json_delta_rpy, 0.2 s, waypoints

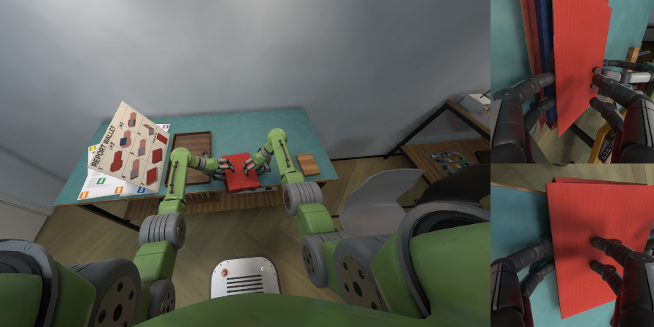R 569 -83 32, -8 43 -90, -16 88 44, 49, tips 18 -33 146, 18 32 146, -18 32 146, -18 -33 146. L 559 45 65, 13 -69 -71, 13 -70 70, 48, tips 18 33 147, 18 -31 147, -18 -31 147, -18 33 147. Base. Head -5 55. Camera 105 -6 782, 57 -5 -82, -9 -100 0

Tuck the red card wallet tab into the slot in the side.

{"right": {"position": {"x": -0.8, "y": -0.5, "z": -2.7}, "rotation": {"roll": -0.6, "pitch": 0.1, "yaw": 0.0}, "grip": 0.35, "thumb": {"thumb_x": 0.0, "thumb_y": 1.5, "thumb_z": -0.4}, "index": {"index_x": 0.0, "index_y": -3.4, "index_z": 0.2}, "middle": {"middle_x": 0.0, "middle_y": -2.9, "middle_z": 0.0}, "ring": {"ring_x": 0.0, "ring_y": 1.4, "ring_z": 0.2}}, "left": {"position": {"x": -1.3, "y": 6.9, "z": -0.4}, "rotation": {"roll": 0.0, "pitch": 0.1, "yaw": 0.0}, "grip": 0.37, "thumb": {"thumb_x": 0.0, "thumb_y": -0.8, "thumb_z": 0.4}, "index": {"index_x": 0.0, "index_y": 2.1, "index_z": -0.2}, "middle": {"middle_x": 0.0, "middle_y": 2.5, "middle_z": -0.4}, "ring": {"ring_x": 0.0, "ring_y": -0.2, "ring_z": 0.0}}, "base": {"forward": -0.1, "left": 0.0, "turn_left": 0.0}, "head": {"pan": -0.1, "tilt": 0.0}}
